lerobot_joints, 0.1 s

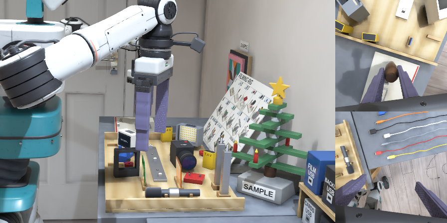R joints 132 82 -105 118 -72 111 -117, 330 -389 253, 0 0 -100, -42 -91 0, 128. L joints 109 72 -114 102 -85 84 141, 432 404 102, 0 0 -100, -92 -38 0, 33. Torso joints 387. Base. Camera 168 -1322 535, 20 95 -24, 98 -19 5
{"right_j1.pos": 132.5, "right_j2.pos": 82.1, "right_j3.pos": -105.4, "right_j4.pos": 117.6, "right_j5.pos": -72.0, "right_j6.pos": 110.8, "right_j7.pos": -117.0, "right_grip.pos": 100, "left_j1.pos": 109.5, "left_j2.pos": 71.8, "left_j3.pos": -113.8, "left_j4.pos": 101.8, "left_j5.pos": -85.0, "left_j6.pos": 83.6, "left_j7.pos": 141.0, "left_grip.pos": 26, "t1.pos": 386.9, "forward.pos": 0.0, "left.pos": 0.0, "turn_left.pos": 0.0}

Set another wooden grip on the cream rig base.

{"right_j1.pos": 132.5, "right_j2.pos": 82.1, "right_j3.pos": -105.4, "right_j4.pos": 117.6, "right_j5.pos": -72.0, "right_j6.pos": 110.8, "right_j7.pos": -117.0, "right_grip.pos": 100, "left_j1.pos": 109.0, "left_j2.pos": 71.8, "left_j3.pos": -113.9, "left_j4.pos": 102.0, "left_j5.pos": -85.6, "left_j6.pos": 83.0, "left_j7.pos": 141.1, "left_grip.pos": 14, "t1.pos": 387.0, "forward.pos": 0.0, "left.pos": 0.0, "turn_left.pos": 0.0}
